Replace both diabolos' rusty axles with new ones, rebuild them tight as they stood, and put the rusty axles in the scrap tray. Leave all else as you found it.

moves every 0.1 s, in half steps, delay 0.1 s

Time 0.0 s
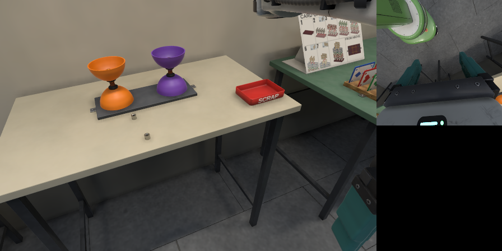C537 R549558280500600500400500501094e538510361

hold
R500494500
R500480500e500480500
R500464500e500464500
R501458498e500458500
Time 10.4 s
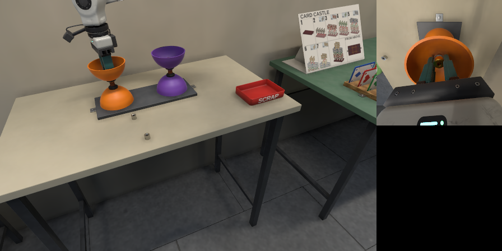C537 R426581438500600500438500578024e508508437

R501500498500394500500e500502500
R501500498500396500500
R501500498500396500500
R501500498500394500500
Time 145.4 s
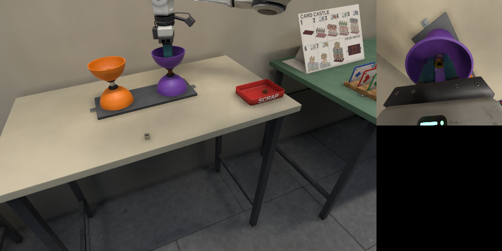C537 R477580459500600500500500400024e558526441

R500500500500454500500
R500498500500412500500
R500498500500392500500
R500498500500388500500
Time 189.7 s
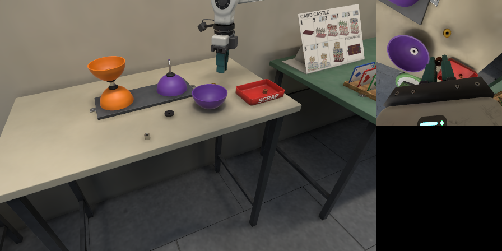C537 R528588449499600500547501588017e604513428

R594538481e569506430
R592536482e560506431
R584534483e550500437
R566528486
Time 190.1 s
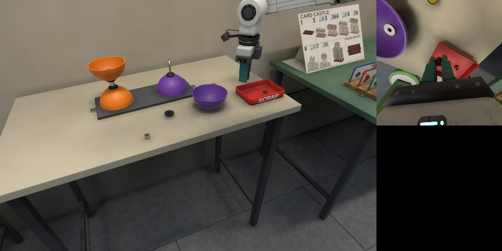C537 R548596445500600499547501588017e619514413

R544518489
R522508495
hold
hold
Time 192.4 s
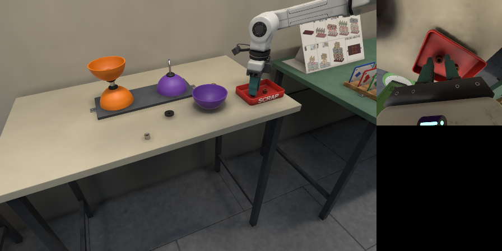C537 R556606443500600500547500588029e624517406

R441446495e476490539
R415456490e454500558
R398470482e439510567
R394478476e428518566
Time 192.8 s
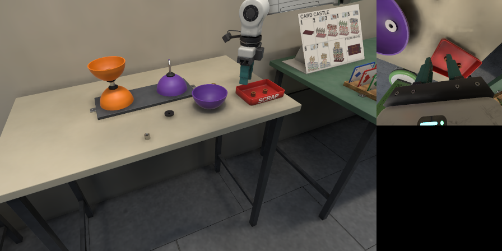C537 R544594442499600500547500588036e619514413

R392488471e421526563
R394492467e414528558
R396498459e409532551
R398500454500500500500e405532545
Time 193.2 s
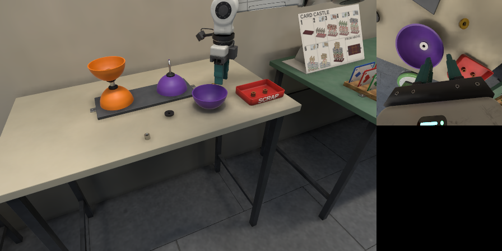C537 R521591436500600500547500588036e602519427

R400502448e401532539
R405504444e400532532
R407508438500500500500e399534524
R411510435e396532517
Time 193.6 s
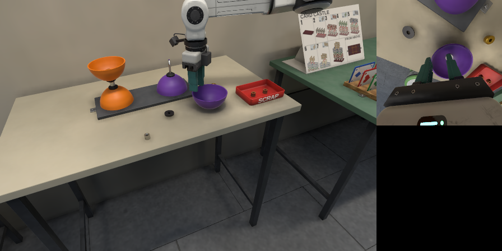C537 R500591425500600500547500588036e581526435

R413510430e397532508
R417512425e397532499
R424516421e401534490
R427518419
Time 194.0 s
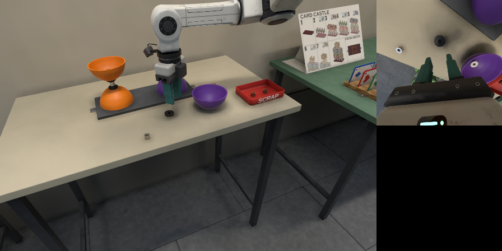C537 R481594410500600500547500588036e559533437

R434520417
R441522423
R457522439
R474520460
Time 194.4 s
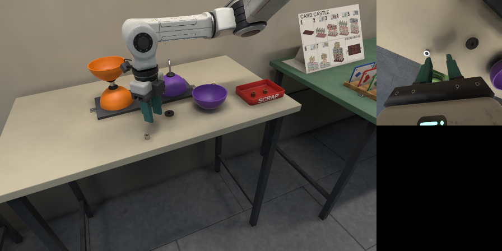C537 R466598393500600500547500588036e539539433

R489512482
hold
hold
hold
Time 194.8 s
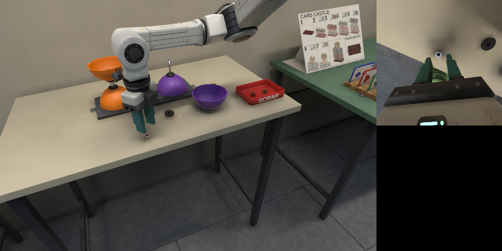C537 R463601387500600500547500588036e534542431

R498510499
R496524498
R496534498
R498538499
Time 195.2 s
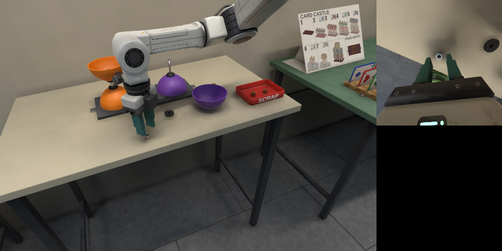C537 R462605387500600500547500588036e534542430

R500534500
R500524500
R500512500
hold
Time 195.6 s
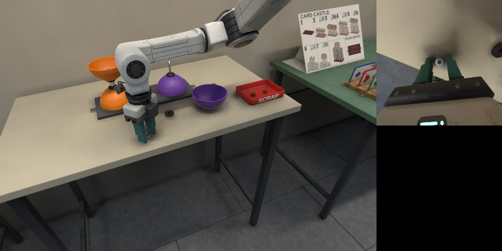C537 R462611387500600500547500588036e534545428

hold
R500498500500500500464
hold
hold
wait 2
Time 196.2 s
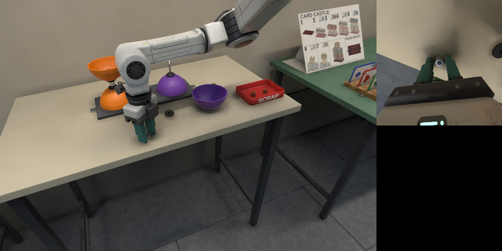C537 R462611387500600500547500588028e534545428

hold
hold
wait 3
R500496500
R501490503
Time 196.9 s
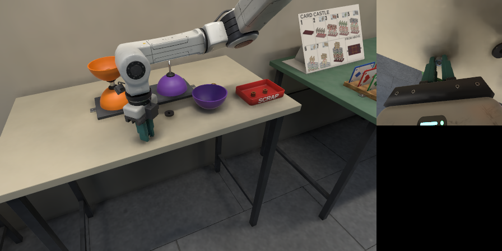C537 R462611387500600500547500588017e534545428

R504478524e514492508
R511466549
R518452572
R520444586
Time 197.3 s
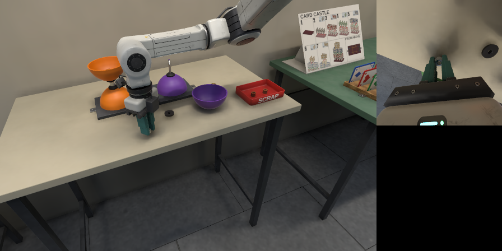C537 R463607393500600500547500588017e537543430

R520442592
R520442592
R521442595
R521442595e538460522
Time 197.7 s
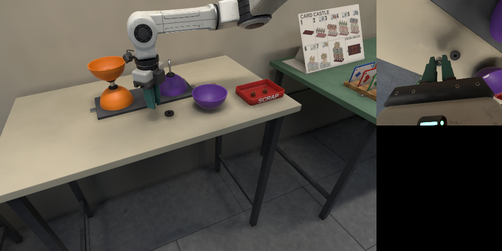C537 R467595412500600500547500588017e546533438

R521444595
R521446595
R522448598
R522450598
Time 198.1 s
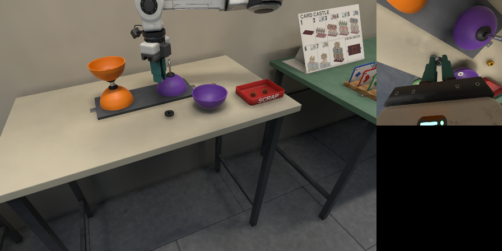C537 R472583432500600500547500588017e554524442

R521456595
R519466588
R515486568
R510504546
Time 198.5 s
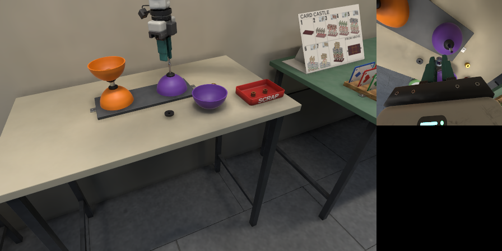C537 R476573453500600499547500588017e558515445

R504512524
R501512507
R500508500
hold
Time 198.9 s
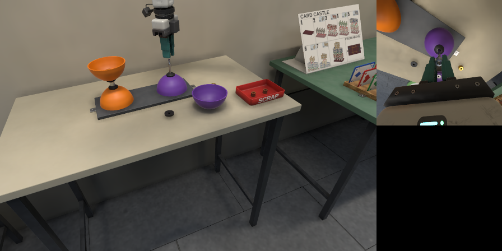C537 R477575459500600500547500588017e559515445

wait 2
R501500498
R501502498
R501506498
R500508500
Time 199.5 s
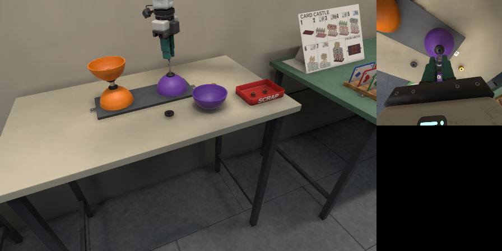C537 R477576459500600500547500588017e559515445

R500508500
R498508499
R499508497
R501508498e500512496
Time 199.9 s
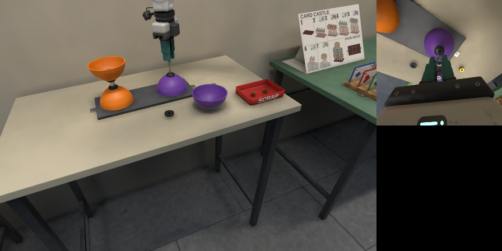C537 R477578459500600500547500588017e559516445

hold
hold
hold
hold
R500514500
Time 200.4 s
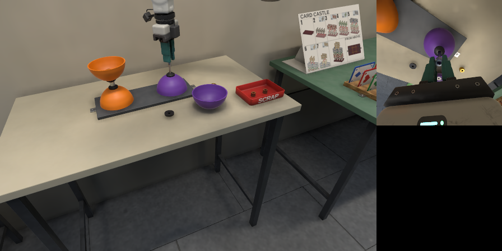C537 R477579459500600500547500588017e559518444

R500530500
R500540500
R501540498
R501536498
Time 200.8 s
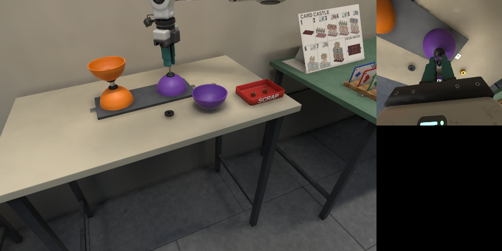C537 R477584459500600500547500588017e558520443

R501528498500500500512
R501516498
hold
hold
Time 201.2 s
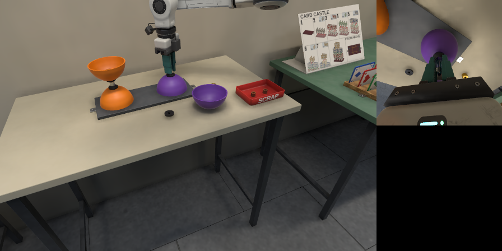C537 R477590459500600500547500588017e558523442

hold
hold
hold
hold
R499480502
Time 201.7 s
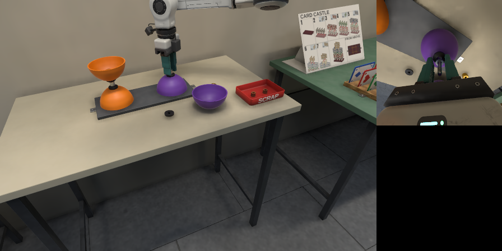C537 R477590459500600500547500588029e558523442

R500462500
R500446500
R501438498500500500521
R500440491
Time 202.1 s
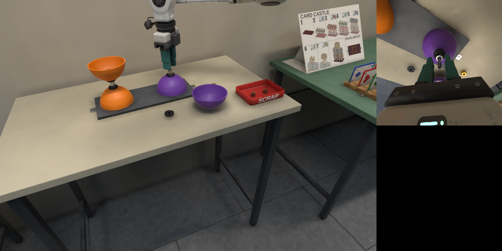C537 R477583459500600500547500588029e559520443

R501452478
R498470460
R499488440e503510497
R500510423e503524493
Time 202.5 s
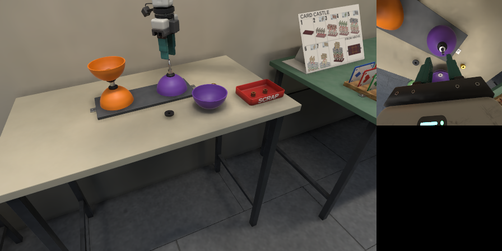C537 R477573454500600500547500588040e560515445

R500528412e500532489
R499542410e498538486
R499552414
R501562421
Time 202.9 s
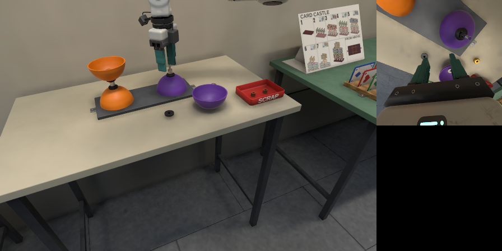C537 R477578436500600500547500588050e560521443

R500566428
R499570440
R499570453
R500560471
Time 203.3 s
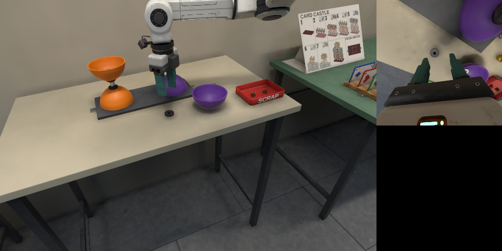C537 R477592421500600500547500588050e558531439

R500542485
R500520496
R500506500
hold
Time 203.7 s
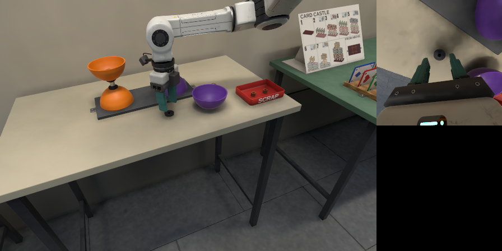C537 R477602417500600500547500588050e557535436

hold
R500520500
R500538500
R500544500e502524486
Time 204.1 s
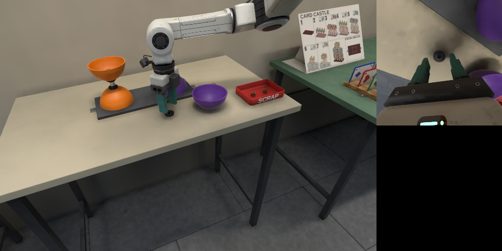C537 R477605417500600500547500588050e557536436

R501536498
R500520500
R500506500
hold
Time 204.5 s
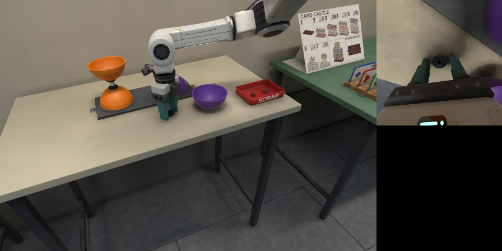C537 R477611417500600500547500588050e557540434

R501500498500500500460
R500498500500500500460
R500498500500500500460
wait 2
R500500500500500500460
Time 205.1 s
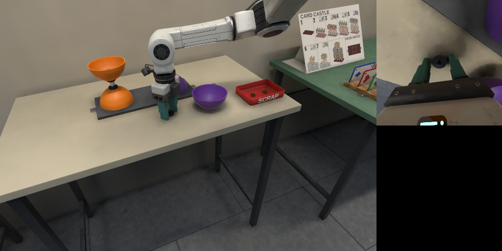C537 R477611417500600500547500588042e557540434

R500500500500500500466
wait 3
R500496500
R500488500
R500470504
